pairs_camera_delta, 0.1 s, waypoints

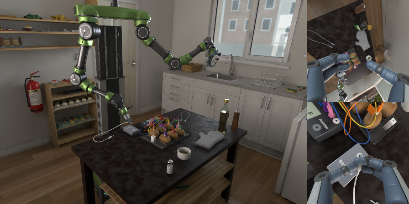R -183 171 1678, 51 86 10, 13 3 -99, 0, tips 0 -7 129, 12 1 128, -12 13 131. L 493 -296 1710, -4 100 -4, 30 -3 -96, 34, tips 0 27 129, 12 -25 131, -12 -25 131. Base. Camera 1549, 2 -95 -32

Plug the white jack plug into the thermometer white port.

R: position x=+21 y=-3 z=+8 rotation rx=+7.4 ry=+12.0 rz=+5.9 thumb thumb_x=+0 thumb_y=+5 thumb_z=-2 index index_x=+0 index_y=-1 index_z=-1 middle middle_x=+0 middle_y=-16 middle_z=-10 | L: position x=+0 y=+0 z=+0 rotation rx=+0.0 ry=+0.1 rz=-0.2 grip=+1 thumb thumb_x=+0 thumb_y=+0 thumb_z=+0 index index_x=+0 index_y=+0 index_z=+0 middle middle_x=+0 middle_y=+0 middle_z=+0 | base forward=+0 left=+0 turn_left=+0.0
